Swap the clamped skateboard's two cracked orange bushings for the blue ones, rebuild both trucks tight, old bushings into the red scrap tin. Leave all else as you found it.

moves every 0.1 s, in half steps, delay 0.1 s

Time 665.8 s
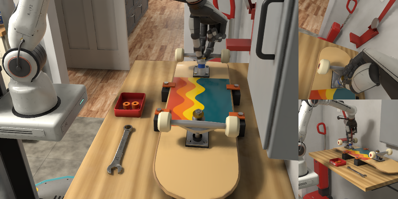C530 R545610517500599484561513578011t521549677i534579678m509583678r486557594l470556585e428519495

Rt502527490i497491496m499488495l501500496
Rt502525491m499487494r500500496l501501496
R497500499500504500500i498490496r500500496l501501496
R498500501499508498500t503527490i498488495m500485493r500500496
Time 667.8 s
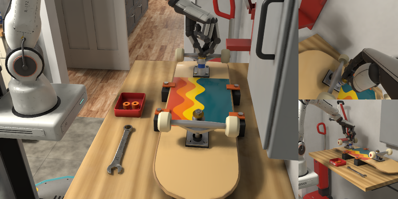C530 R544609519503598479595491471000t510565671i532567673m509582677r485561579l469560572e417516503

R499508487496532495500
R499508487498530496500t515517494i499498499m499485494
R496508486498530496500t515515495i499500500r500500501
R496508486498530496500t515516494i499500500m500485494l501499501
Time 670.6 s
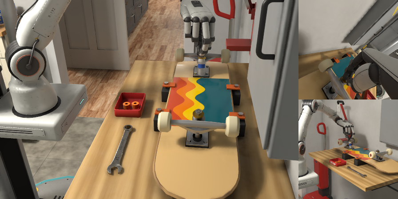C530 R545609519499597474530476408003t515553675i531569672m509585678r486558588l469556580e441530519

R492508492501444513500t509488502i504528507m500502500r500500503
R492508492502436514500t504498501i504530508r500500503l500500502
R494510492503432516500t500503500i503522505r500500503l500501502
R496498495504430514500i500497500
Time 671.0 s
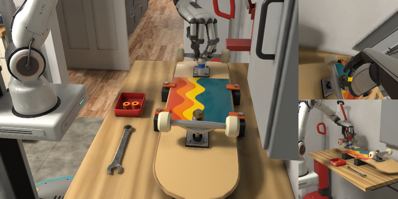C530 R545610518499597475570482430027t522544677i535598680m509587678r486558592l470555583e429521511

R495496498506430513500i499490498r500499502
R495496498506432513500i499491498
R496496495506434513500t499501499i499496499
R498496494503454507500
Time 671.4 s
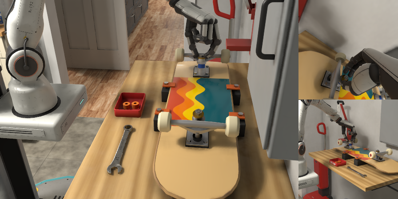C530 R544610518501597477596493473021t522546677i534588678m509587678r486557594l470555584e418516503

R498496494503480501500i500499500
R497498499
hold
Ri500499500m500499500
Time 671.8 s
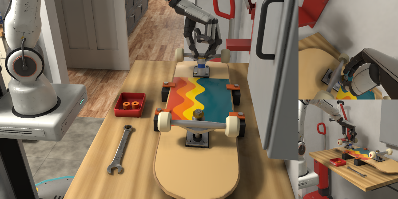C530 R544610518502598478598494482020t521546676i534587678m509587678r486557594l470555584e416515502

Rt500503500i500496500m500495500
Ri500495500
Rt500503501i500495500m500495500
Rt500498500i500495500m500495500
Ri500495500m501500500
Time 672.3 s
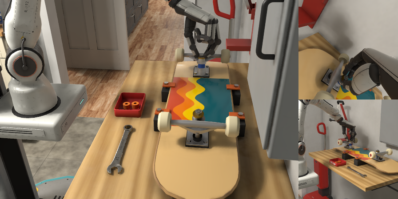C530 R544610518502598478598494482013t521548676i534583678m509583678r486557594l470555584e416515502

Rt501505499i499498499m500498499
Rt502519495i498493497m499492496r500500497l500501498
Rt503530490i497487494m499486493r500500496l501501496
Rt503527490r500500496
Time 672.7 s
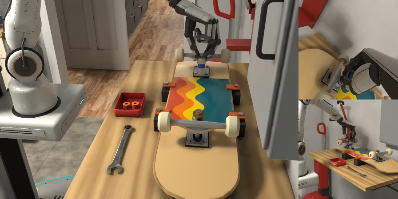C530 R544610518502598478598494481010t521550676i534580678m509582678r486557593l470556584e416515502

Rt502521493i498490496m499487494r500500496l501501496
R497500499500504500500r500500496l501501497
R498502496501508497500r500501496l501501497
R498502496501512497500t503524491i497489496m500485493r500501496l500501497
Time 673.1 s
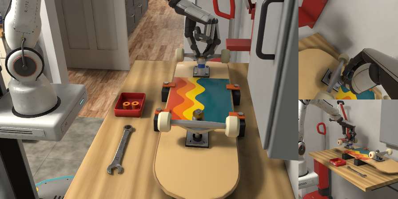C530 R544610518502598478598494480007t521552676i534579677m508582678r486557587l470557579e416515502

R498502496499516498500t503528489i497488495m500484492r499501496l500501497
R498504496498520496500t504531488i497486495m499482491r499501496l500501497
R497506497499526494500r499501497l500501497
R498506496500530496500i497487495r500502497l500501498
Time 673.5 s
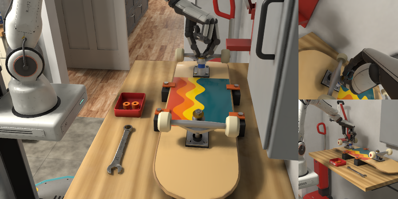C530 R544610518503597477594490468006t519552676i534578677m509582678r486558582l470559574e418516504

R498506494498530496500i497488495m499481490
R498506494498530496500
R498506494498530496500t509530488r499502499
R497506493498530496500
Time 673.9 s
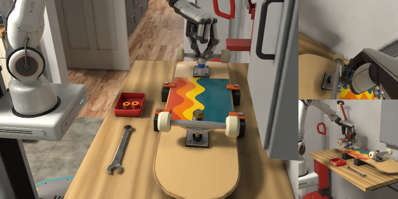C530 R545610519502597477584486448005t516553675i534576676m508583679r486560580l469559573e423518508

R495506493498530496500
R495506493500532496500t512530488i497491496m500480489
R495506493500532496500
R495506493498532496500
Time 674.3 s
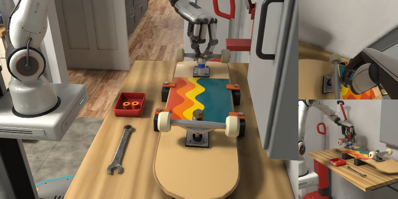C530 R545610519502597476571482432005t515553675i534576676m509584679r485561579l469560573e428521511

R496506495498530496500t515530488m498478488
R495506493498530496500
R495506493498530496500
R495506493499522498500t518530488m497476487
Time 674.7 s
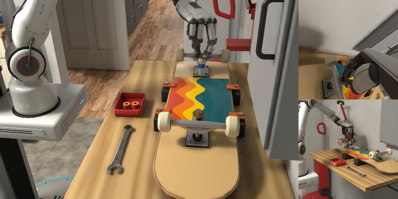C530 R545610518501597475555478419005t513553675i533576676m511584679r485561579l469560573e433525515

R493506494t520530488
R493506494501506502500
Rt522530488
Rt516526491i498492497m497479490
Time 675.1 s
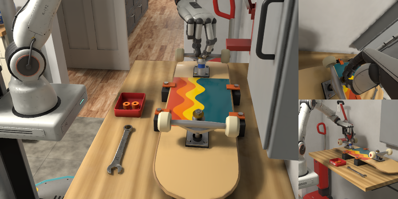C530 R545610518501597475549478416005t512553675i533576676m511585679r485561579l469560573e435525516

Rt508511497i499497499m498491496
Rt500499500i500501500m500501500
hold
Rt500498500i500501499m501503500
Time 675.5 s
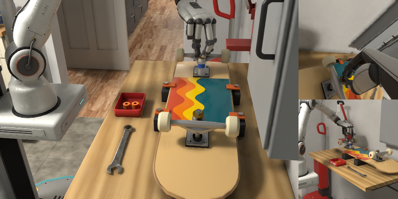C530 R545610518500597475548478415008t512552675i534579677m511585679r485561579l469560573e435526516

Rt500498500i499501499m500504500
Rt501495500i500504500m500505500r500500501l500500501
Rt506492501i500508501m499504499r500500504l500500504
Rt509492502i500509502m498501499r500499506l501497507
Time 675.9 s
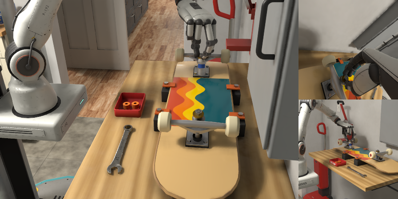C530 R544611518499597475548478415018t514547675i534583677m511590679r485561581l468560574e435526516

Rt509495502i499508502r500497510l502495506
Rt504500501i500503501m499499500l501497506
R499482503i500499500r500500503l501498504
R501464506r500500503l501500503
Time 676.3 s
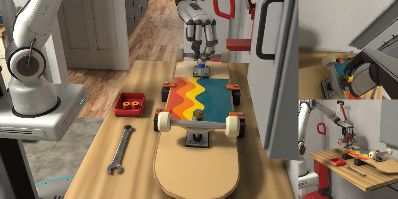C530 R544610518499597475548478415024t521544677i534590678m509589678r486558591l469555582e435526516

R499452507
R499454507l500501502
R500468504r500499502
R498488501r500499501
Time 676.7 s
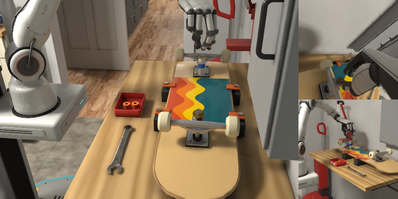C530 R545601520500597475548478415023t521544677i534589678m509589678r486558593l469555585e434525516

hold
hold
R483476501t500498500i500502500m500501500
R467454504500498500500t500493500i500507500m500507500
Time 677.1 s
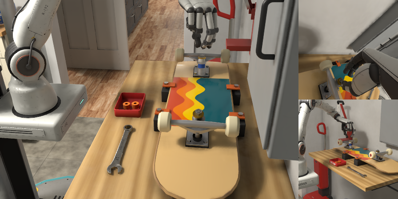C530 R544601520499597475548478415024t521544677i534589678m509589678r486557594l469556585e434525516

R445434504503490501500t500488500i500513500m500512500
R431428506505482502500t500484500i500516500m500516500
R420436506509472505500
R417450505511462506500
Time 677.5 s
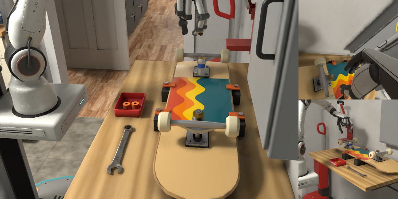C530 R533587522501597477556481420053t521529677i534604678m509604678r486557594l469556585e422519511

R418464503511456506500
R416466503514450507500
R416472503517448508500
R414470502517446508500
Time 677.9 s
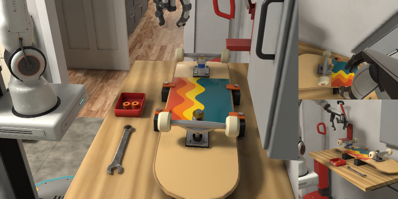C530 R515580524503599486582490443060t521526677i534607678m509607678r486557594l469556585e397512497

R414470502517446508500
R425472502516452506500
R440478502513460505500
R466488502508478503500
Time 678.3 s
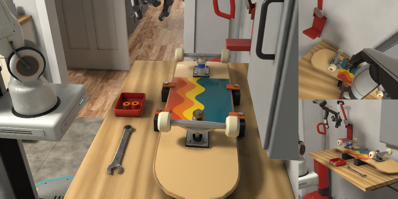C530 R496574526501600498598498480060t521526677i534607678m509607678r486557594l469556585e369516483

hold
hold
hold
hold
